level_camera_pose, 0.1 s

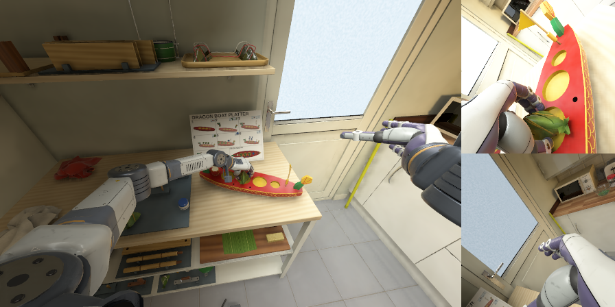R 299 185 316, -29 33 90, 95 -1 31, 96, tips 15 -12 123, 21 106 124, 4 106 125, -13 107 122, -28 104 102. L 70 612 598, 15 96 24, -94 21 -27, 38, tips 15 -18 124, 24 -74 125, 7 -68 125, -10 -42 56, -22 -42 51. Base. Head 24 38. Camera 673, 0 62 79, 100 0 0
R575546329471533590595499531096t500500500i500500500m500500500r500500500l500500500 L518653399515596524406521473038t500500500i500500500m500500500r500500500l500500500 B500500500 E500500

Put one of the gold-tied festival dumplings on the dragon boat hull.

L518652399515596524406521473040t500502500i500498500m500498500
